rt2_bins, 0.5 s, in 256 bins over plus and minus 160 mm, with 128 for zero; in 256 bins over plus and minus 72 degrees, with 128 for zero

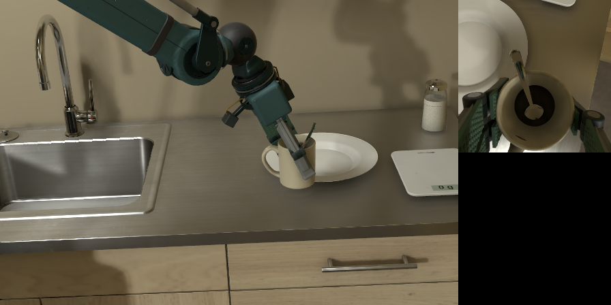R 943 -247 102, 36 -20 -91, -49 -87 -1, 75. Camera -93 -1155 784, 61 66 -43, 72 -70 -6

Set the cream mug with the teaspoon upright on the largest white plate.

0 151 138 127 128 128 130 154
